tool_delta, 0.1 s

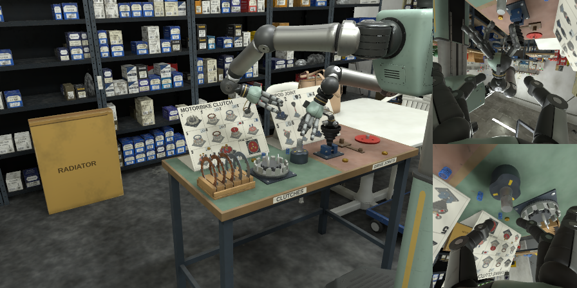R 377 529 1560, -48 88 1, -1 1 -100, 40, tips 0 -29 145, 23 102 130, 0 28 146, -23 101 131. L 266 397 1579, 94 34 -2, 2 1 100, 69, tips 0 45 145, 23 -102 129, 0 -42 147, -23 -101 131. Base. Camera 678, -1 35 94, 100 3 0

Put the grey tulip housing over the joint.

R504503508500500500499t500500500i500500500m500501500r500502499 L500500500500500500501t500500500i500500501m500500500r500497497 B500500500
